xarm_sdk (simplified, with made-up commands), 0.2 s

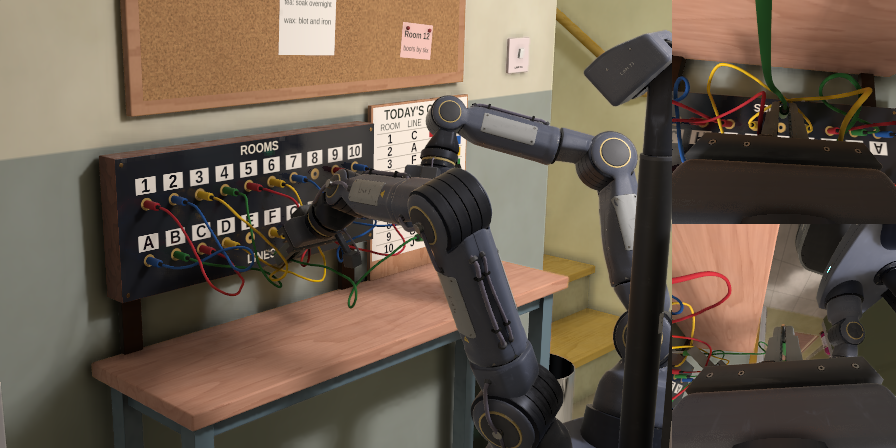R 396 27 199, -17 42 -89, -93 -38 0, 5. L 565 221 158, 77 0 -64, 0 100 0, 13. Base. Camera -703 1314 630, 70 -67 -24, -69 -72 0
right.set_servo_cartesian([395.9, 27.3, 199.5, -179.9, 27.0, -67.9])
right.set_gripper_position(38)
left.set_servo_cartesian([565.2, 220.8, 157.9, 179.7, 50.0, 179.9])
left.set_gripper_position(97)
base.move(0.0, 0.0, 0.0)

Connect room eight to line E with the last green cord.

right.set_servo_cartesian([396.1, 27.3, 199.4, -179.9, 27.0, -67.9])
right.set_gripper_position(0)
left.set_servo_cartesian([564.6, 220.9, 157.0, 179.6, 49.9, 179.9])
left.set_gripper_position(3)
base.move(0.2, 0.0, 0.0)
